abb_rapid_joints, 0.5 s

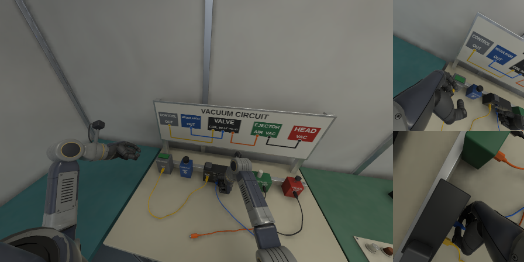R joints -11 36 -9 67 18 -91 118, 559 10 42, 16 79 -59, -2 -59 -81, 1, tips 18 35 105, 19 58 107, 6 45 63, -11 43 56, -22 42 51. L joints 74 43 -36 104 68 -93 51, 470 341 274, 25 -78 -58, -83 -48 28, 14, tips 17 -26 106, 17 -68 108, 6 -43 74, -10 -40 66, -22 -39 59. Torso joints 623. Base. Camera 119 20 682, 80 17 -57, 21 -98 0
T_ROB_R: MoveAbsJ [-10.8,36.3,-9.2,66.7,18.4,-90.5,118.4], vmax, fine, tool0;
T_ROB_R: g_MoveTo 1.3;
T_ROB_R: Set_thumb [17.9,35.1,105.0];
T_ROB_R: Set_index [18.5,57.5,107.4];
T_ROB_R: Set_middle [6.2,45.3,62.7];
T_ROB_R: Set_ring [-10.5,43.4,55.5];
T_ROB_R: Set_little [-22.1,41.9,50.8];
T_ROB_L: MoveAbsJ [73.8,42.6,-36.3,104.1,67.7,-93.3,50.9], vmax, fine, tool0;
T_ROB_L: g_MoveTo 14.2;
T_ROB_L: Set_thumb [17.5,-26.3,106.1];
T_ROB_L: Set_index [17.4,-67.7,107.9];
T_ROB_L: Set_middle [6.2,-43.3,74.2];
T_ROB_L: Set_ring [-9.7,-39.9,65.7];
T_ROB_L: Set_little [-21.5,-38.9,59.3];
Set_torso [623.1];
Set_base [0.0,0.0,0.0];

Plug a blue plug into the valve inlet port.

T_ROB_R: MoveAbsJ [-10.8,38.0,-9.0,64.6,18.5,-89.9,118.0], vmax, fine, tool0;
T_ROB_R: g_MoveTo 0.0;
T_ROB_R: Set_thumb [21.8,53.2,95.0];
T_ROB_R: Set_index [22.7,38.3,94.1];
T_ROB_R: Set_middle [6.2,44.6,62.6];
T_ROB_R: Set_ring [-10.8,43.7,55.3];
T_ROB_R: Set_little [-21.5,41.5,51.0];
T_ROB_L: MoveAbsJ [73.6,42.7,-36.4,103.8,67.6,-93.2,50.9], vmax, fine, tool0;
T_ROB_L: g_MoveTo 14.3;
T_ROB_L: Set_thumb [17.6,-26.4,106.1];
T_ROB_L: Set_index [17.2,-68.2,107.7];
T_ROB_L: Set_middle [6.2,-43.4,74.4];
T_ROB_L: Set_ring [-9.7,-40.4,65.7];
T_ROB_L: Set_little [-20.6,-38.9,59.0];
Set_base [0.2,0.0,0.0];
